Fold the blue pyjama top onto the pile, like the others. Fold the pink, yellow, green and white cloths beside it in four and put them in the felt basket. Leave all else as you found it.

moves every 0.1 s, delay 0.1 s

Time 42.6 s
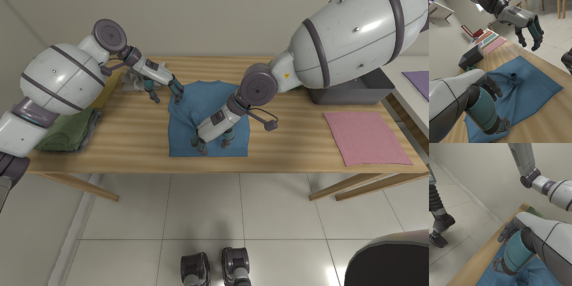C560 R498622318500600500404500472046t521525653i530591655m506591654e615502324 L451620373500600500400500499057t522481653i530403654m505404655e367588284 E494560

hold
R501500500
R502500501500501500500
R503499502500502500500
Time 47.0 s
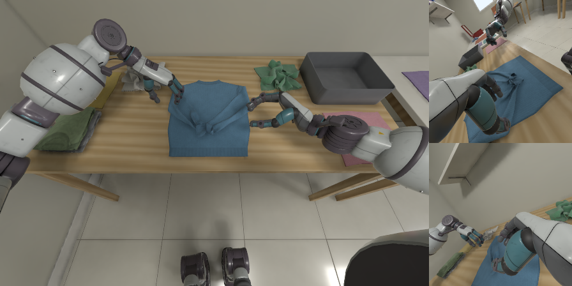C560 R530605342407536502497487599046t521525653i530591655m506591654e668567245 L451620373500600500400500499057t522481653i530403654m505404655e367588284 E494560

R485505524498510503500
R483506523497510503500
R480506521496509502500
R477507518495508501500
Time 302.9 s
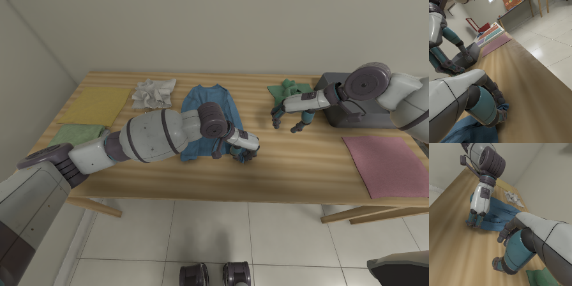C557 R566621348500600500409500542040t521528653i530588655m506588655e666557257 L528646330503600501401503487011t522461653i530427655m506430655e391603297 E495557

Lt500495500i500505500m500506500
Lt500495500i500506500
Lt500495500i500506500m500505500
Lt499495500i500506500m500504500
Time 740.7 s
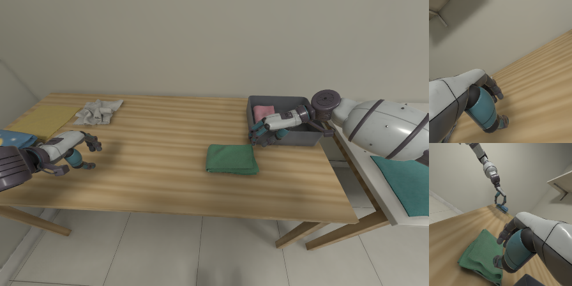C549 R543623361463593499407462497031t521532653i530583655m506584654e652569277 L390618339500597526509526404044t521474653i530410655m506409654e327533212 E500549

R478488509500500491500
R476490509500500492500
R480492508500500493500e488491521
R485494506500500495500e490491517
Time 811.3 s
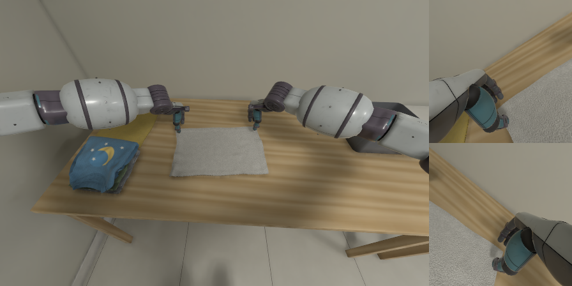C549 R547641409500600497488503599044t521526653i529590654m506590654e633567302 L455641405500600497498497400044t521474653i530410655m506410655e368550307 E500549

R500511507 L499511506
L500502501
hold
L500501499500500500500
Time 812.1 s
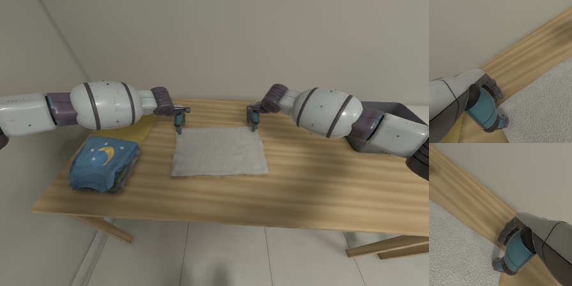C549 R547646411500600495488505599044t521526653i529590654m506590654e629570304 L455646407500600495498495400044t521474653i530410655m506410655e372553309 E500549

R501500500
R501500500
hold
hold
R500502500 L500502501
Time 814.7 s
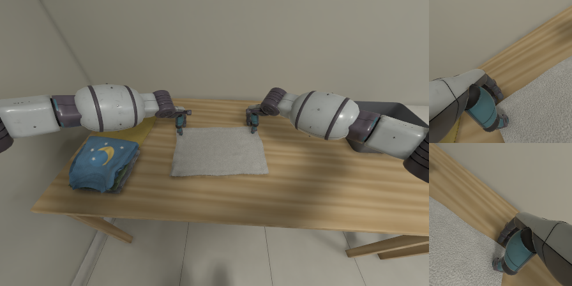C549 R547649412500600495488505599040t521528653i529589654m506588654e628571305 L455649409501600496498496400040t521472653i530411655m506413655e373555310 E500549

R501502498t500505500i500496500m500496500 L500503497t500496500i500506500m500505500
R501502498i500496500m500496500 L500503497t500495500i500506500m500505500
Rt500505500i500496500m500496500 L500503497t500495500i500506500m500505500
R500502499t500505500i500496500m500496500 L500503497t500495500i500506500m500505500
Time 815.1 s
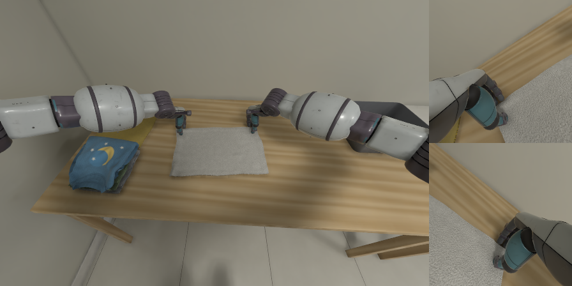C549 R547649411500600495488505599031t521532653i529584654m506583654e629571305 L455649408501600496498496400029t521467653i530416655m506419655e372555310 E500549

R500502498t500505500i500496501m500496501 L500503497t500495500i500506500m500505500
R501502498t500506499i500496500m500496500 Lt500495500i500507500m500505500
R501502498t500506500i500495500m500495500 L500504498t500495500i500507500m500505500
Ri500493500m500495500 L500504498t500494500i500507500m500505500
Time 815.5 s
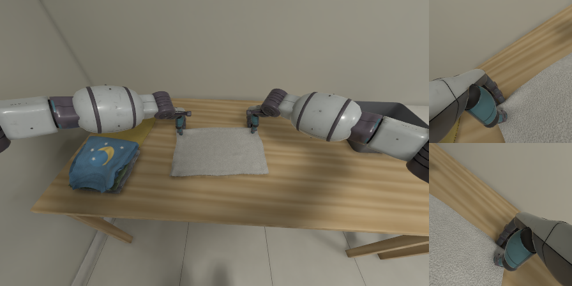C549 R547649410500600495488505599022t521537653i529580655m506578655e629571304 L456649406501600496498496400018t521462654i530423655m506425655e372555310 E500549

R500502499t500504500m500495500 L500504497t500494500i500508500m500506500
R500503498t500506500i500494500m500495500 L499504498t501493499i500508499m500506499
R500503498t500506500i500493500m500495500 L499504498t501493499i500508499m500506500
R500503498t500506500i500493500m500495500 L499504498t501498499i500508499m500505500
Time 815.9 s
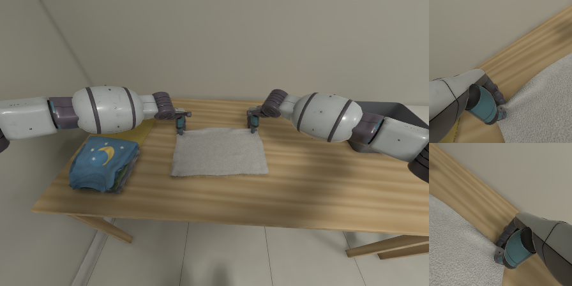C549 R548649409500600495488505599011t521541654i529573655m506572655e630571304 L456649405501600496498496400006t521458654i530431656m506431655e371555309 E500549

Rt500507499i500492499m500495500 L499504498m500505500
R501504499t500508499i500490498m500494499 L499504498t501497499i500504498m500502499
R501504498t500503499i500496499m500494500 L500504498t502486496i499510496m500504497
Rm500494500 L500504498t503475492i499515493m501507496
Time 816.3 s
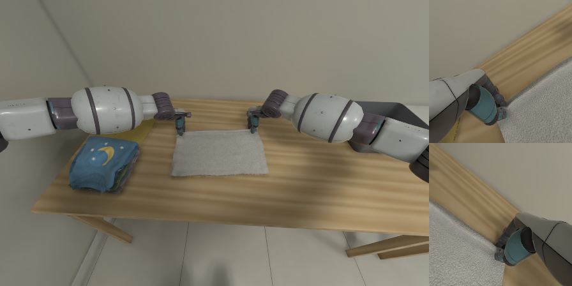C549 R548649408500600495488505599003t521544654i530568656m506567655e630571303 L456649405501600496498496400003t521458654i530435656m506435655e371555309 E500549

Rt501506498i500495498m500499499 Lt504467488i499519491m501510495
Rt502517495i500488496m500497497 Li499519491
Rt503527491i499481493m501494496
Rt504534487i499478491m501491495
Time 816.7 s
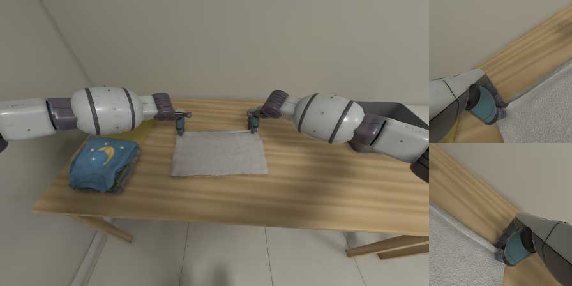C549 R548649408500600495488505599002t521544654i530567655m506565655e630571303 L456649404501600496498496400000t519457653i526437654m506437654e371555309 E500549

hold
R500502500501500500500 L499502499
R500499497502500500500 L499500498501500501500
R499496494503500500500 L499497495503500501500
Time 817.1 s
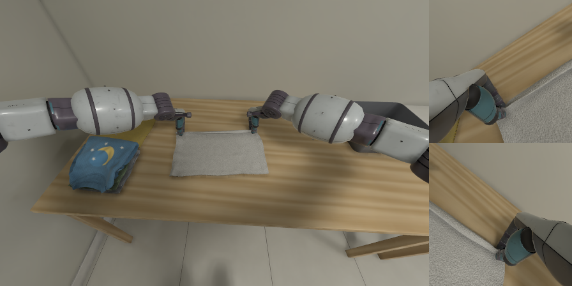C549 R547649407500600496488504599000t519545654i525566655m506564654e631571303 L456649404501600495498495400000t519457654i526437655m506437654e371555309 E500549

R499492491504500500500 L499493492504500500500
R499490489505500500500 L499490490505500500500e490496492
R500490489506500500500 L500489490506500500500e491497492
R501491490506500500500 L501491490507500501500e491499492
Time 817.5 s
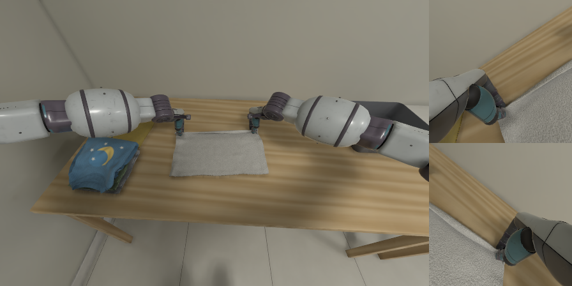C549 R547646404500600501488499599000t519546654i525566655m506565654e634571299 L456646401500600501498501400000t519457654i526437655m506437654e368554306 E500549

R500492490506500500500 L501492490506500501500
R500492489506500500500 L500492490506500500500
R501490489506500500500e511497489 L500489489506500500500
R500489487506500500500e510496489 L500489487506500500500
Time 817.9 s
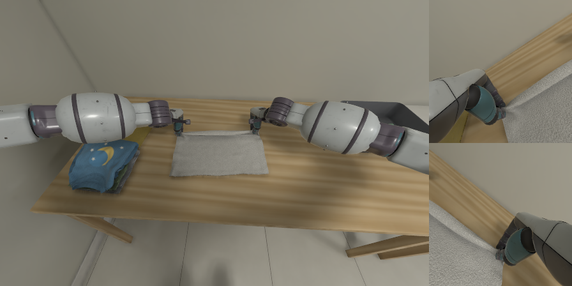C549 R547642400500599511488489599000t519546654i525566655m506565654e638571294 L456642397500599510498510401000t519457654i526437655m506437654e364554302 E500549

R501488487506500500500 L500489487506500500500
R501488486506500500500 L501489486506500501500
R501489485506500500500 L500489485506500501500
R501489487505500501500 L500488487505500500500
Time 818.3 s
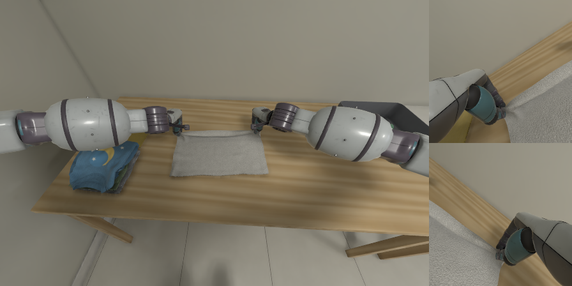C549 R548637395499598520488481597000t519546654i525566655m506565654e643571289 L456637392499598519498519402000t519457654i526437655m506437654e360555298 E500549

R500491490504500501500 L500491490504500500500
R500495494 L500495494503500500500
R500498498 L500498498
hold
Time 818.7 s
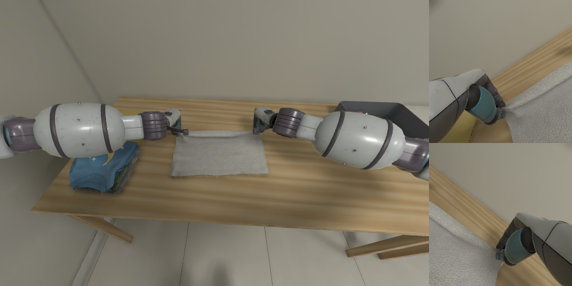C549 R548633391498597526489474596000t519546654i525566655m506565654e646571285 L456633388499597526498526403000t519457654i526437655m506437654e357556295 E500549

hold
hold
hold
R500496496502500500500 L500496496501500500500
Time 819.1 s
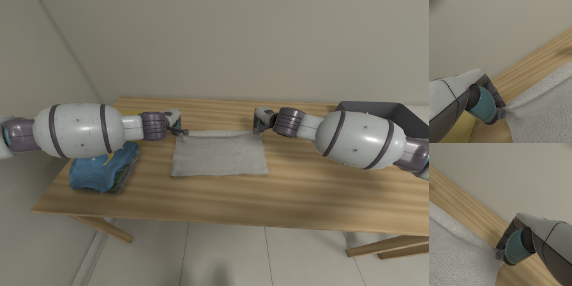C549 R548633390498597525489475596000t519546654i525566655m506565654e646571285 L456633388499597526498526403000t519457654i526437655m506437654e357556295 E500549

R501492492504500500500 L500492492503500500500
R501487487506500500500 L500487487506500501500e493497493
R501485484507500500500 L500485484507500501500
R501486483507500500500 L500486484508500500500
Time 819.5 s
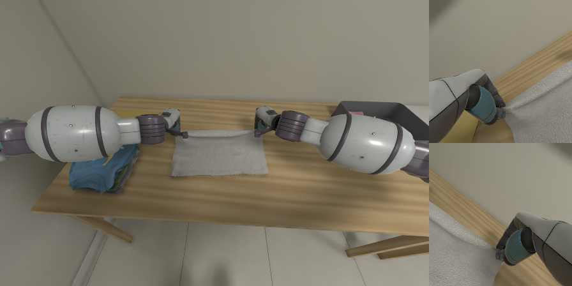C549 R548628387498595532489468594000t519546654i525566655m506565654e648571282 L456629384498595531498531405000t519457654i526437655m506437654e355555293 E500549

R501490484507500500500e509498487 L500489485508500500500
R501495486507500500500 L500494486507500501500
R501498487508500500500 L500498487507500501500
R501499487508500500500 L501500487507500501500t506468488
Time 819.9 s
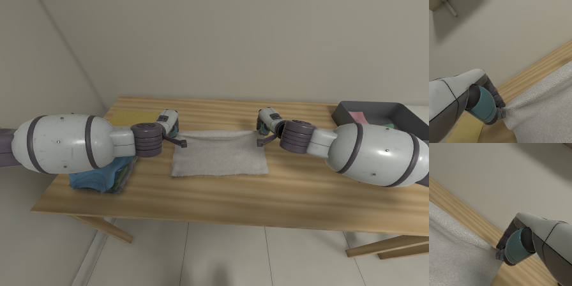C549 R548624381498591542489458590000t519546654i525566655m506565654e652570277 L456624378498591541498541409000t519457653i526437655m506437654e352556289 E500549

R501499487507500500500 L501500487508500500500
R501502487507500500500 L501501486508500500500e497507494
R501504485508500500500 L500503485508500501500
R501509483508500500500 L500508484507500501500
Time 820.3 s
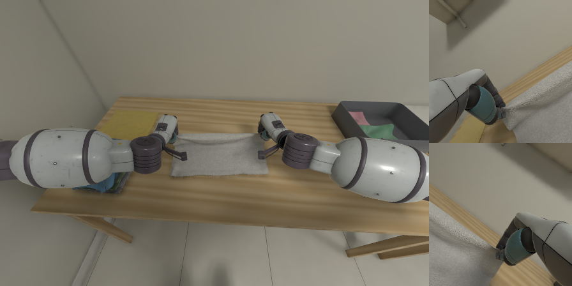C549 R549624375498586551489449585000t519546654i525566655m506565655e654573271 L457624373498586552497552414000t519457653i526437655m506437654e351560286 E500549

R500514482507500500500 L500514482507500500500
R500516481507500500500 L501516481507500500500
R501517482507500500500e503509488 L501517481507500501500e501516495
R501517482507500500500 L501516482507500501500e502514497
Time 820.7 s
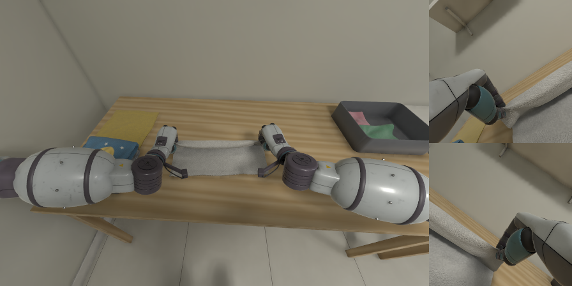C549 R549629368497580560489440579000t519546654i525566655m506565655e655578265 L457629365498580560497560420000t519457653i526437655m506437654e350566283 E500549

R501516483506500500500 L500516483506500500500
R500516483505500500500 L500516484505500500500
R500515483505500500500 L500516484505500501500
R501516484504500500500 L500516484505500501500
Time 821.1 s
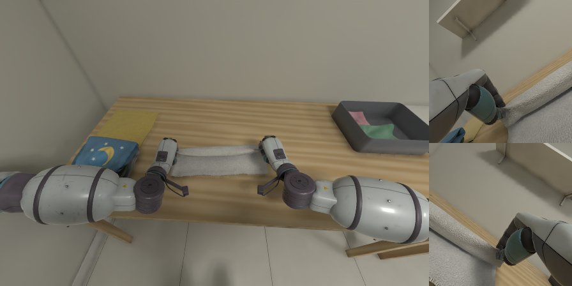C549 R549635361497574567490433574000t519546654i525566655m506565655e656581260 L457635358497575567497566425000t519457653i526437655m506437654e351572281 E500549

R501516484503500500500 L501516484503500500500e503511498
R501515484503500500500 L501515484502500500500
R501514484 L501513485502500500500
R501512487 L500511486
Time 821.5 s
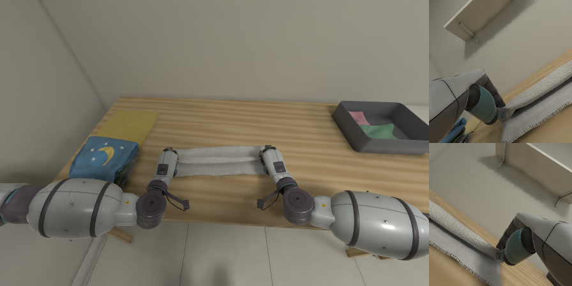C549 R549641354497571570490430571000t519546654i525566655m506565655e656585256 L458641351497572570496570428000t519457653i526437655m506437654e351577279 E500549

R500508490 L500507490
L500504495
R500501498
R500500500
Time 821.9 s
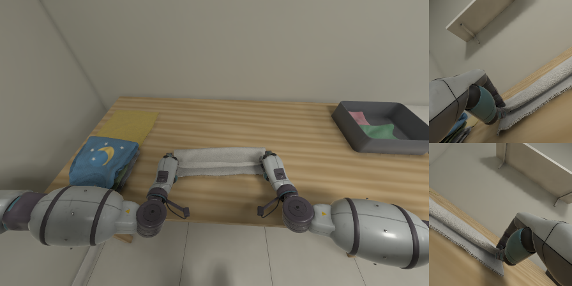C549 R549644350497571570490430570000t519546654i525566655m506565655e656586254 L458644348497571570496570429000t519457653i526437655m506437654e352580278 E500549

L500500500
hold
Rt506530488 Li502517493
Rt505521492i504486494m500497497 Lt505478492i503511495m500502497
Rt503501497i503503498m500509499 Lt503496498i502494499m500489500
Rt502488499i503514499m500512499 Lt502510500i503484500m500488500
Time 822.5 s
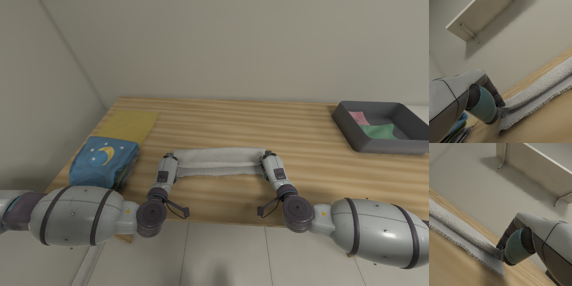C549 R549644350497571570490430570000t519546654i526567655m506566655e656586254 L458644348497571570496570429000t519456653i527435655m506436654e352580278 E500549

Rt501485500i501517500m500515500 Lt501513500i500483500m501485500
Rt501484501i502517500m500513501 Lt501515501i501483499m500487501
Rt500494501i501507500m500507501 Lt500506500i500494499m500492500
Ri500501500m500502501 Lt500501500m500497500
